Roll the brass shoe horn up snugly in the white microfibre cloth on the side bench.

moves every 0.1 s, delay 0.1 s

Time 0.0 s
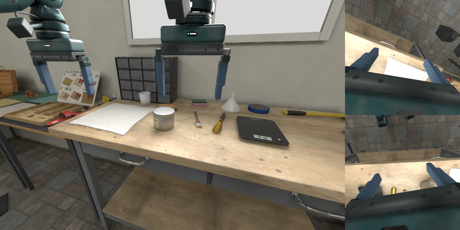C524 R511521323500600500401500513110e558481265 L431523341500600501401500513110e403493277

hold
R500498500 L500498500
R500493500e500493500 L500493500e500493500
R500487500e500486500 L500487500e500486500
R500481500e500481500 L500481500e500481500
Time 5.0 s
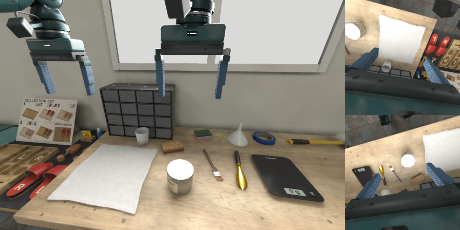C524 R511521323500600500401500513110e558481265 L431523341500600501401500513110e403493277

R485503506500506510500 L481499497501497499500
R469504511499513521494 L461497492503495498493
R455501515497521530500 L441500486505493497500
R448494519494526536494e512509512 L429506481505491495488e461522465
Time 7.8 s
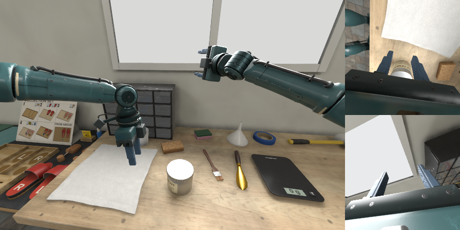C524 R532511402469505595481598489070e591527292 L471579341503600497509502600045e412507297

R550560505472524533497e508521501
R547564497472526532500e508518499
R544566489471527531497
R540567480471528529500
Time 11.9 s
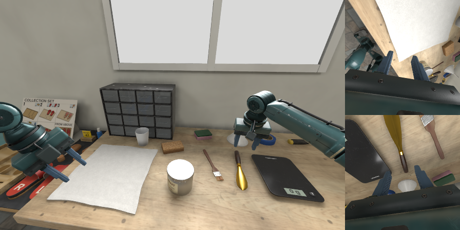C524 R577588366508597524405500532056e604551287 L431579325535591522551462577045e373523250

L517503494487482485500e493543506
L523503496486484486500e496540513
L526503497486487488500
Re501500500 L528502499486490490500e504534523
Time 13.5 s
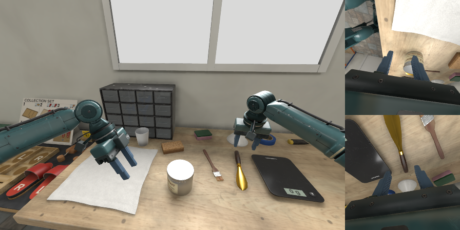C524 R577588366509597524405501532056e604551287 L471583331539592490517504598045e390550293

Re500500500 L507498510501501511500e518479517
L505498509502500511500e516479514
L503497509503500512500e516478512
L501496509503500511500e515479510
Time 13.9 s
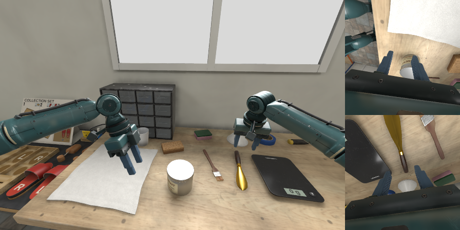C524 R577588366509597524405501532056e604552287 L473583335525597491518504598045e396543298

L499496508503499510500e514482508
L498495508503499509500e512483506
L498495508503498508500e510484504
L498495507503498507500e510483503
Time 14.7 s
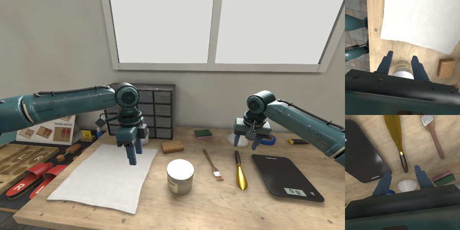C524 R577588366509597524405500532056e604551287 L472579341501600500513500599045e406528303

hold
hold
R501509503 L500500500
R501519507501499500500
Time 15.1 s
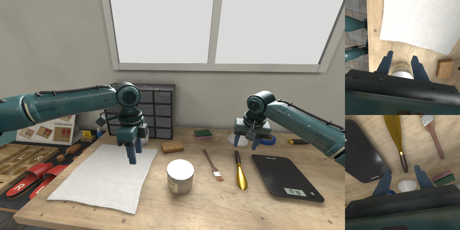C524 R577589367508597524405500532056e604552287 L472578341500600500513500599045e406528303

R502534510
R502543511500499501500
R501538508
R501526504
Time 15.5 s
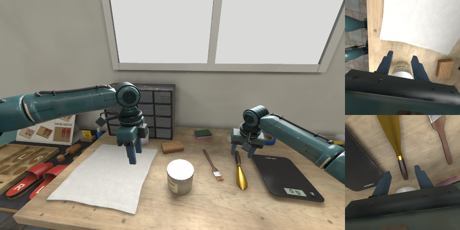C524 R577604370507597524405500530056e602557288 L472578341500600500513500599045e406528303

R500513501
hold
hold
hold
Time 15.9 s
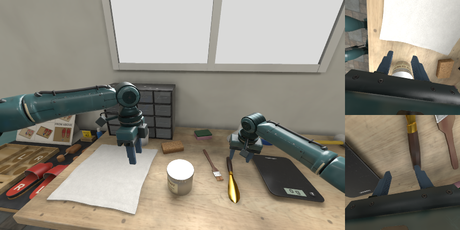C524 R577609371507597524405500530056e601561288 L472578341500600500513500599045e406528303

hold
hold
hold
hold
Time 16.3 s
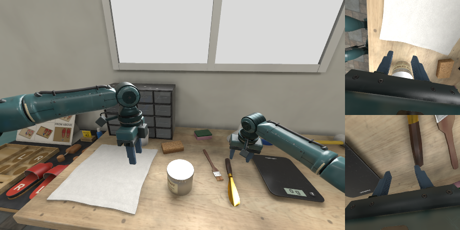C524 R577609371507597524405500530056e601560288 L472578341500600500513500599045e406528303

R500494499500500500495e503493499
R499488498500500500489e504492498
R493483492500499500500
R485483485500498500500
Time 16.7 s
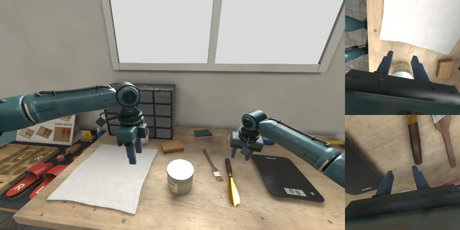C524 R576604369507597525405499530045e602558287 L472578341500600500513500599045e406528303

R477489477500497500500
R472498472500496500500
R473509475499496500500
R480516481499497500500
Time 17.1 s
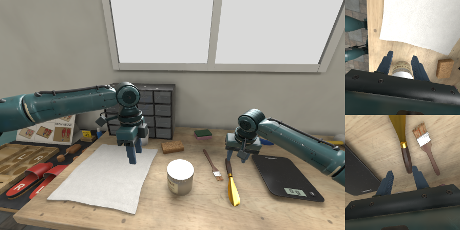C524 R565602359506596526403499525045e605560285 L472578341500600500513500599045e406528303

R489519489
R496515496
R499509499
hold
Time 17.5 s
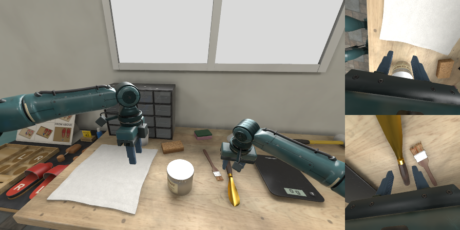C524 R562608356506597525403499524045e606563284 L472578341500600500513500599045e406528303

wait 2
R500501500
R500504500
R500506500
R500506500
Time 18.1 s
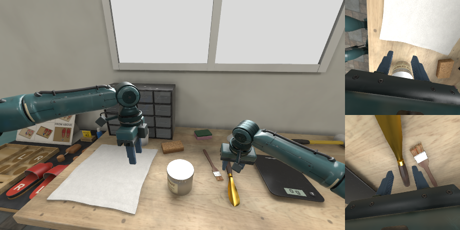C524 R562609356506597525403499524045e606563283 L472578341500600500513500599045e406528303

R500505500
R500505500
R500506500
R500506500
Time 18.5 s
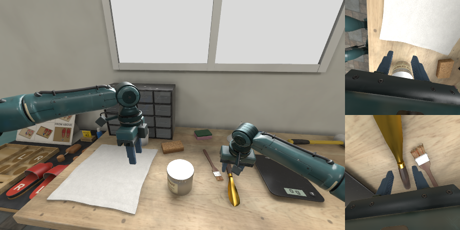C524 R563612356506597525403499524045e605565283 L472578341500600500513500599045e406528303

R500506500
R499506500
R500506500
R500505501e500497501
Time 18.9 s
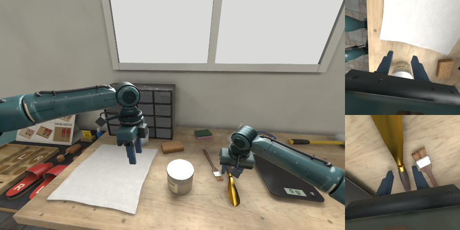C524 R562614356506597525403499524045e605566283 L472578341500600500513500599045e406528303

R500505501e500497501
R500505500e499503500
Re500503499
R500500500
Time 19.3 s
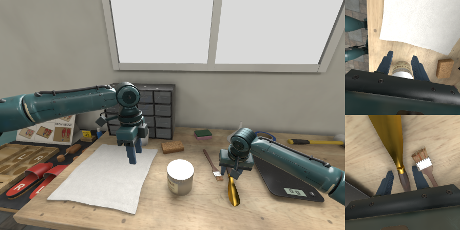C524 R562616357506596526403500524046e605565283 L472578341500600500513500599045e406528303

hold
hold
hold
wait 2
R500500499500500500460
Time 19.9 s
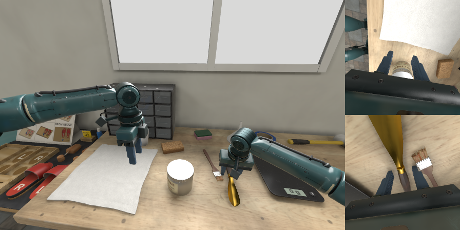C524 R562616356506597525403500523046e605565283 L472578341500600500513500599045e406528303

R500500499500500500460
R500500500500500500461
R500500500
hold
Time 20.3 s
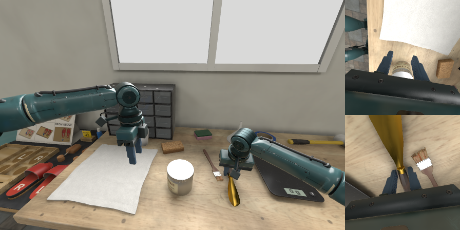C524 R562616356506597525403500524021e605565283 L472578341500600500513500599045e406528303

hold
hold
hold
R500491500
R499479499500499500500
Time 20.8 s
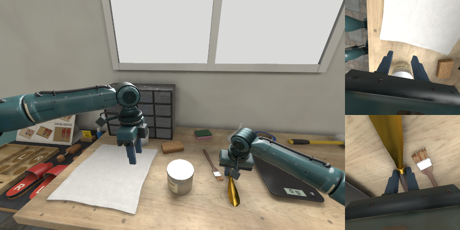C524 R562616356506597525403500524019e605565283 L472578341500600500513500599045e406528303

R494461499500495500500
R487448498500490499500
R477445496500481499500e495474509
R469452494500472499500e492475510
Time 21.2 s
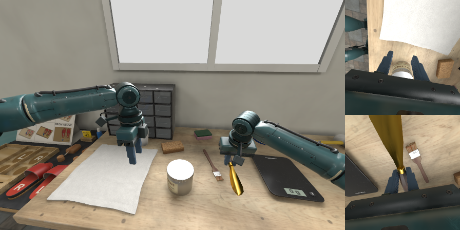C524 R558597356503597526401500512019e605559285 L472578341500600500513500599045e406528303

R464466493500460500500
R460480492500451500500
R460490492500446500500
R460494492500445500500
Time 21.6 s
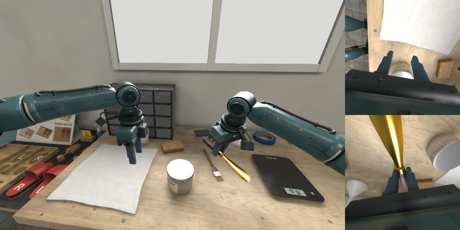C524 R540584352485597521419500442019e599552290 L472578341500600500513500599045e406528303

R462497492500446500500
R465499492500450500500e477496512
R474500493500462500500
R484500495501476500500
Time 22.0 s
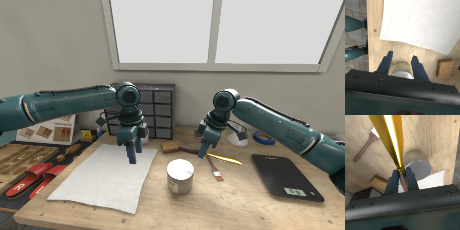C524 R526583349475597507472500404019e592551294 L472578341500600500513500599045e406528303

R493500498501488500500
hold
R500500500
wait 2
B500502500
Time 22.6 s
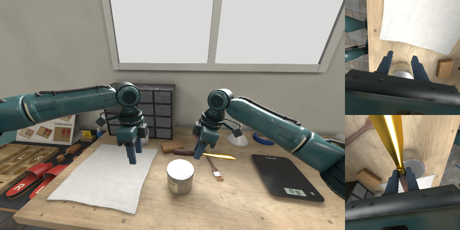C524 R524583348475597504487501401019e589551295 L472578341500600500513500599045e406528303

B499505500
B498509500
B497513500
B497517500
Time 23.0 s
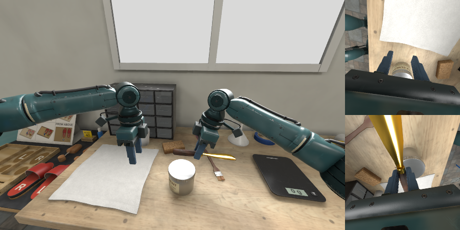C524 R524584348475597504487501401019e589551295 L472578341500600500513500599045e406528303

B497520500
B496523500
B495526500
B495528500
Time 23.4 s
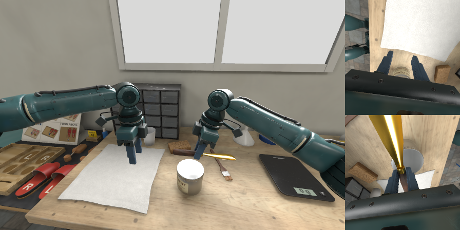C524 R524584348475597504487501401019e589551295 L472578341500600500513500599045e406528303

B494531500
B494533500
B494535500
B493536500
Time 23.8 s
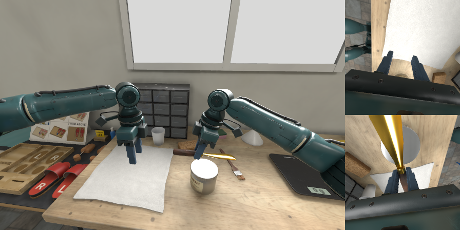C524 R524584348475597504487501401019e589551295 L472578341500600500513500599045e406528303

B493537500
B493538500
B493539501
B493539501
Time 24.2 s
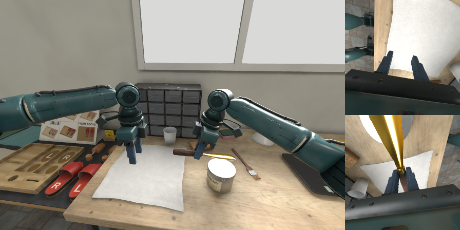C524 R524584348475597504487501401019e589551295 L472578341500600500513500599045e406528303

B493538500
B493537500
B493536500
B493535500
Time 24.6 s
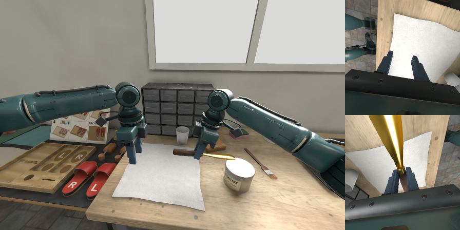C524 R524584348475597504487501401019e587551295 L472578341500600500513500599045e404528303

B494534500
B495531500
R500500500 B495528500
B495526500
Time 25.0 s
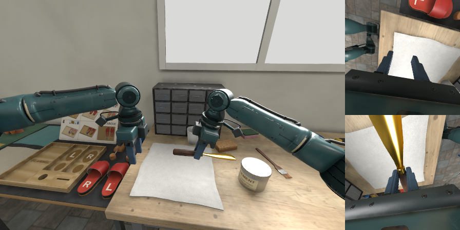C524 R524584348475597504487501401019e588551295 L472578341500600500513500599045e405528303

B496523500
B496520500
B497516500
B498513500
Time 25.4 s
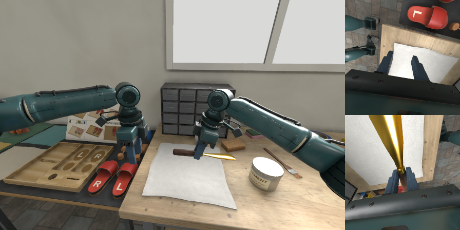C524 R524584348475597504487501401019e589551295 L472578341500600500513500599045e406528303

B498509500
B499505500
hold
hold
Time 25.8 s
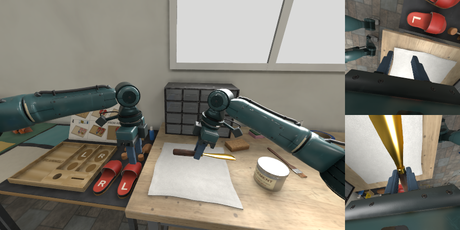C524 R524584348475597504487501401019e589551295 L472578341500600500513500599045e406528303

hold
hold
R497507500 L501502499
R493516500 L502504498
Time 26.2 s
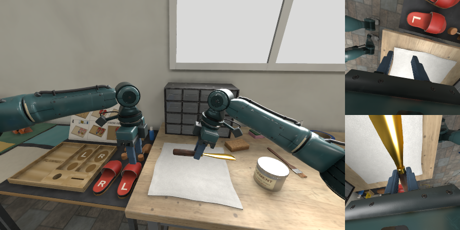C524 R523584348475597504487501401019e589551295 L472578341500600500513500599045e406528303

R486531501 L503509497501500500500
R482543502 L504512496502500500500
R481547501 L505513494502500500500
R484542501500501501500 L505513494
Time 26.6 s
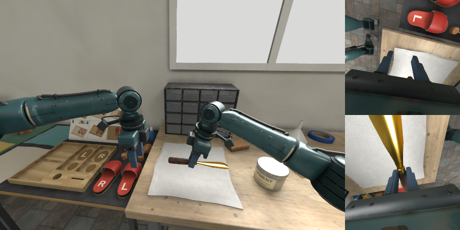C524 R517599348475597504487500401019e584560296 L473582340500600502513498599045e406530303

R490533501 L505513494502500499500
R496524501 L505513495502500499497
R499515500 L505513495502500500500
R500508500500500500523 L506513495
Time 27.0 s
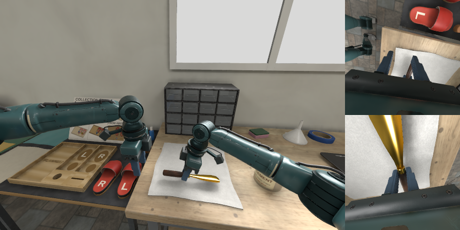C524 R513612349474597504486500401019e582566295 L475588337501600505513495599042e406532304

R500503500 L506513494502500500500
R500500500 L505514494
R500495500 L506514494502501500500
R501489499 L508514495
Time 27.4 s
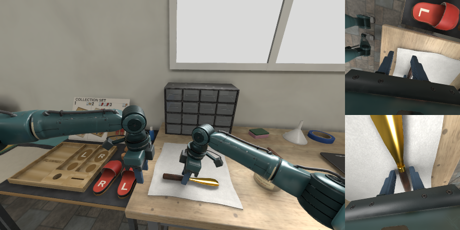C524 R513613349474597504486500401038e582566295 L478593335501600507513493599042e406534305

R507483495500500498500e508488501 L512516496e508503506
R515481489501500495500 L515517497e511503507
R531487480502500492500 L517517498e513506508
R544496471502500489500 L518518497e514506508
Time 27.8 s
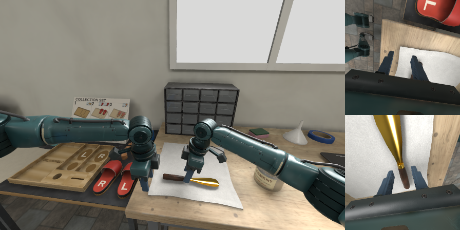C524 R516607346477597505486501401042e585562295 L482600334501600508514492599042e410536307

R551503466501501487500 L518518497
R550506465501501486500 L515517498
R541513468501500489500 L510518499
R530519473500500494500 L505517499
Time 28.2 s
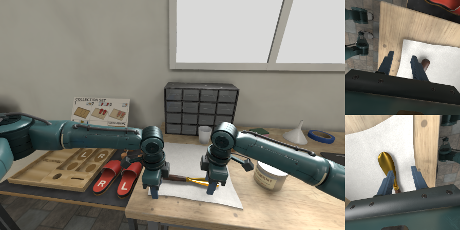C524 R539607331497600509486508401042e605560285 L490609332501600508514492599042e418540311

R518518482500500497500 L502513500
R508513489 L500508500
R502507495
L500501500
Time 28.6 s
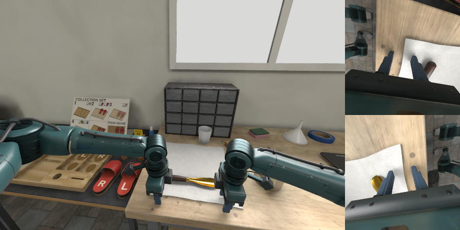C524 R545614324501600509487509401042e609563281 L491614332501600508514492599042e419542311

R500500500
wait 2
R500501500 L500501500
R500502501 L500502500
R500503501
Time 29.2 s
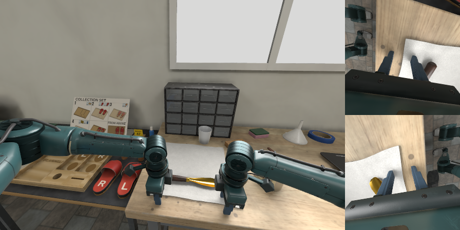C524 R546614324501600509487509401042e609563281 L491614332501600508514491599042e419542312

R500503500 L500503500
R500503500
R500503501
R500503501
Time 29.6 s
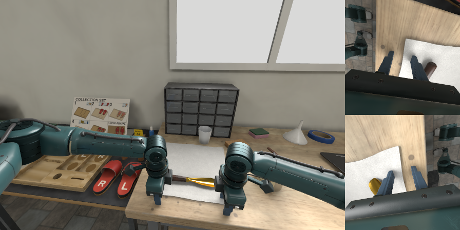C524 R546615324501600509487509401042e609563281 L491614333501600508514492599042e419542312

R500503501
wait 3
R500503501500500500491 L500503500500500500492
R500502502 L500503501
R501502504501501500487 L500503503500500500484
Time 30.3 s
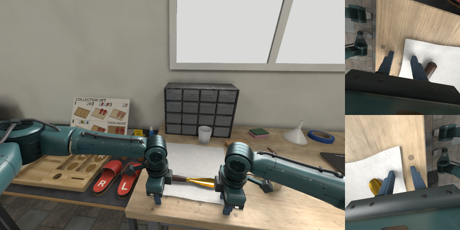C524 R546615325501600508487508401033e609564281 L491614333501600508514492599034e419542312

R501502504 L500503504
R500502503500500500491 L500503502500500500491
R500502503 L500503503
R501502502499500500491 L500503502499500500491
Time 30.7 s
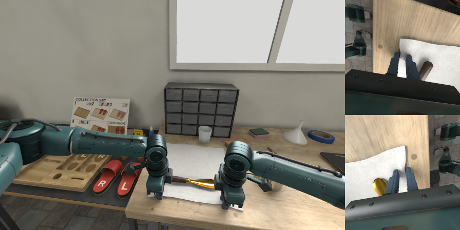C524 R546615326501600509486509401017e609563281 L492614334501600509514491599017e419542312

R501502503 L500503503
R500503502 L500504502
R501502503500500500495 L500503503
R501502503 L500503503
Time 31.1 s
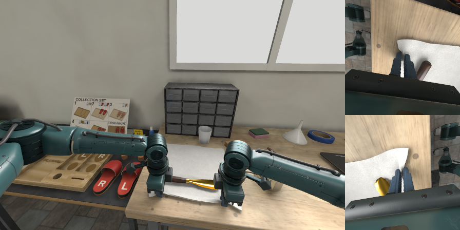C524 R546615327501600509486509401004e608563282 L492614335501600509514491599008e420543312

R501503502
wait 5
L500501501
hold
hold
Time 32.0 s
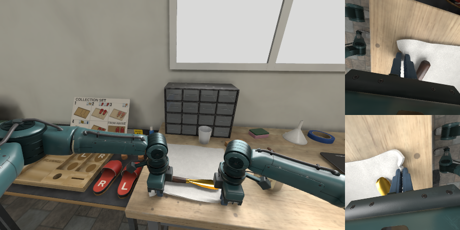C524 R546615327501600509486509401004e608563281 L492613335501600509514491599008e420543312

L500501500
hold
hold
L500501501
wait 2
L500501500500500500497
L500501500500500500504
L500501500500500500510
hold
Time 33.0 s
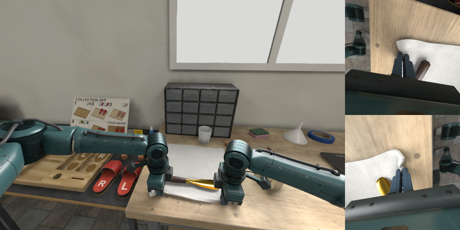C524 R546615327501600509486509401004e608563281 L492613335501600509514491599010e420543312

L500501501500500500493
L500500501500500500493
L500500501500500500493
hold
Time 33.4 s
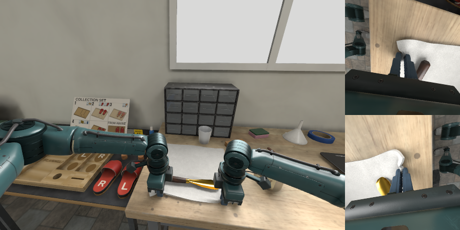C524 R546615327501600509486509401004e608563281 L492613335501600509514491599006e420543312

L500501500500500500495
hold
hold
hold
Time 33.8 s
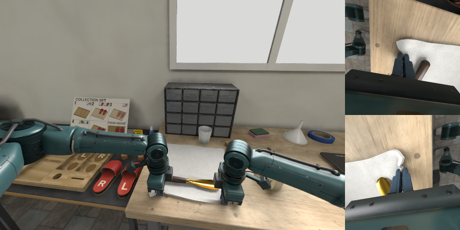C524 R546615327501600509486509401004e608563281 L492613335502600509514491599003e420543312

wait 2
R500501494 L499500494
R499499486 L497499487
R498498475 L496498476
R496497467 L496498468
